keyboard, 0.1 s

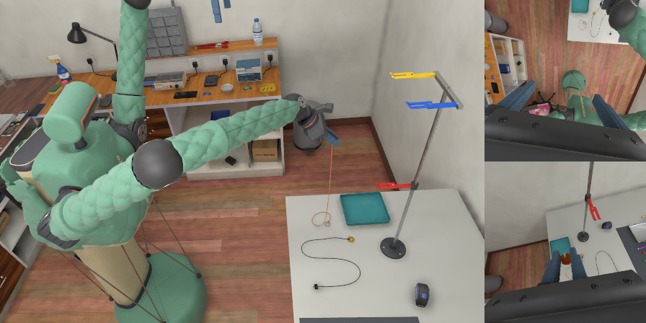R 230 800 909, 68 73 -3, -4 0 -100, 19. L -110 398 1123, 0 100 0, -20 0 -98, 110. Camera 2033, -8 69 72, 99 12 0

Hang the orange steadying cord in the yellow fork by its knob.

R> a1 r23 w3 l3 x19
